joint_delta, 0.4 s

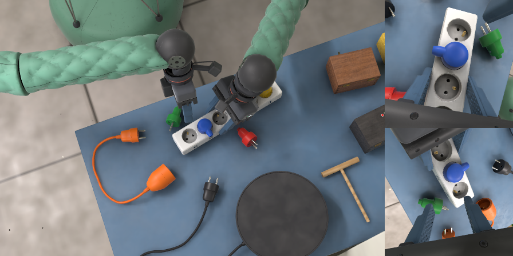R joints 94 26 -89 101 -109 92 -10, 823 3 900, 36 -10 -93, 93 -8 37, 48. L joints 56 27 -40 93 -104 93 -33, 862 71 835, 7 -52 -85, -99 -14 0, 54. Torso joints 498. Camera 1304 -104 2395, -28 7 -96, 39 92 -5

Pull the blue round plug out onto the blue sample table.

R465513542498483446643500 L501500499499500501501490
